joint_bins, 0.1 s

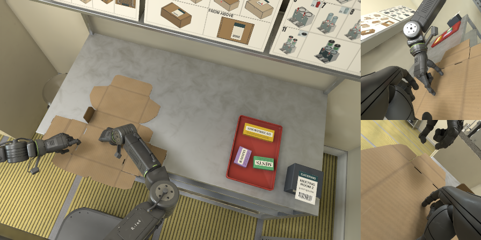R joints 63 29 -85 80 94 -50 -47, 505 -28 733, 0 -1 -100, 4 100 -1, 47, tips 13 -1 104, 13 82 104, 5 37 63, -8 34 56, -18 33 50. L joints 36 59 -67 126 27 -29 32, 431 86 801, 26 -29 -92, -61 69 -39, 28, tips 13 -11 91, 13 -67 92, 5 -37 62, -8 -34 55, -18 -33 50. Torso joints 650. Base. Camera 248 -393 1829, 38 9 -92, 28 -96 2

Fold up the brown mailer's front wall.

128 128 128 128 128 128 128 101 128 128 128 128 128 128 128 128 128 128 128 128 128 128 128 106 121 132 135 99 116 139 90 128 128 128 128 128 128 128 128 128 128 128 128 128 128 128 128 128 128 128
